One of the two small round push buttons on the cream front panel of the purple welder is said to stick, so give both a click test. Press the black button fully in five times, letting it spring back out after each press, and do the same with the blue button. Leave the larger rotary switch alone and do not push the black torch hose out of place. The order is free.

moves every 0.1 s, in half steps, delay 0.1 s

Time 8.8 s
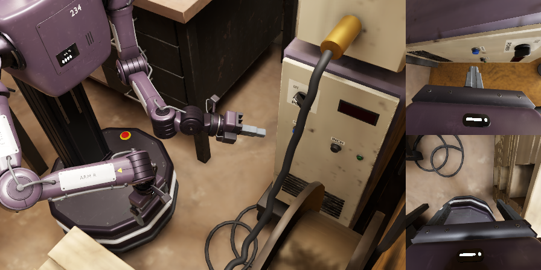C550 R438789416500600500441500419110e380694377 L527738444595533498531408477000e425725509

R500532502e502538500 L499530502e503540497
R500524502e501532498 L500524502e503534495
R500516500e501520498 L500516500e503522495
R500510500e502510500 L498510500e501512498
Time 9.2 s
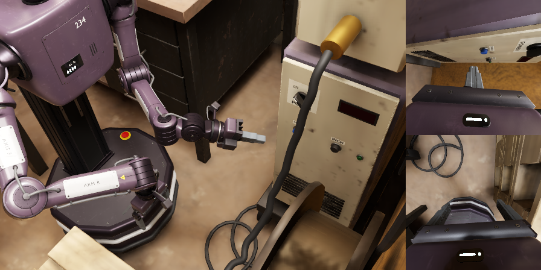C550 R438796416500600500441500419110e380701376 L527745444594533498531408477000e425733509

hold
hold
hold
hold
L522496496
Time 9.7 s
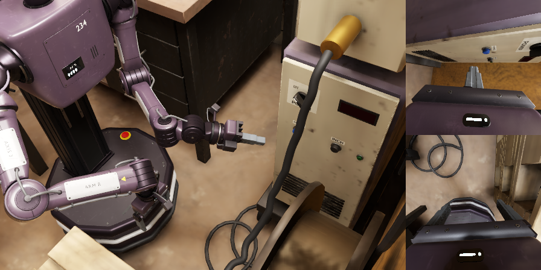C550 R438796416500600500441500419110e380701376 L526745444595533498531408477000e425733509

L547492492
L565488489
L572486492
L568486499
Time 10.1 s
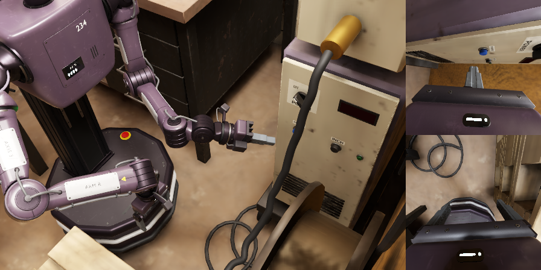C550 R438796416500600500441500419110e380701376 L536744443595533499531408477000e430732505

L558490508
L541494514
L523498519
L514498521
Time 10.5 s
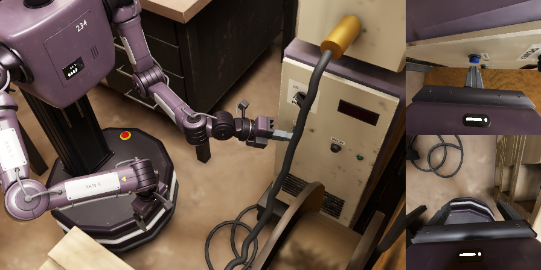C550 R438796416500600500441500419110e380701376 L549742444594533498532408477000e438730504

L511498518e512502514
L507498513502500500500
hold
hold
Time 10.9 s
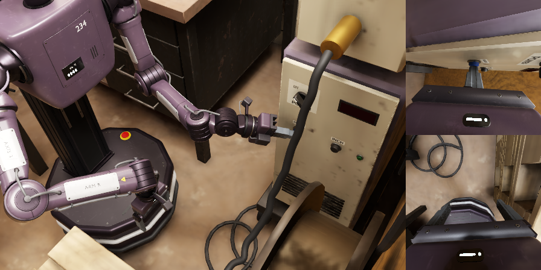C550 R437797415500600500441500419110e380701376 L550742445594533497532408476000e439731506

L498498500
L489498488
R498498500 L486498485
hold
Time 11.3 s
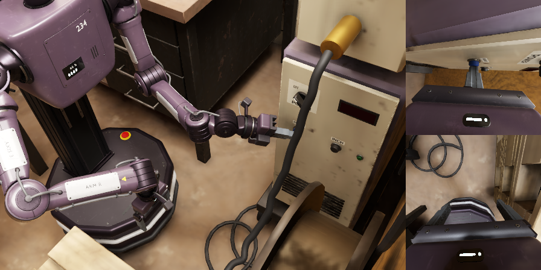C550 R438797416500600500441500419110e381701376 L550742444594533498532408476000e439730504

R498500500 L504498509
L516498523
L514500521
hold
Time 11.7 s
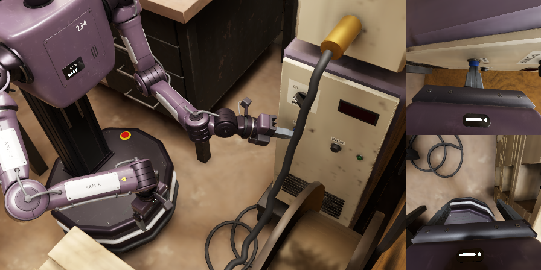C550 R438797416500600500441500419110e380701376 L550742445594533498531408476000e439731505

L498500499
R500498502 L488500486
L486500485
hold
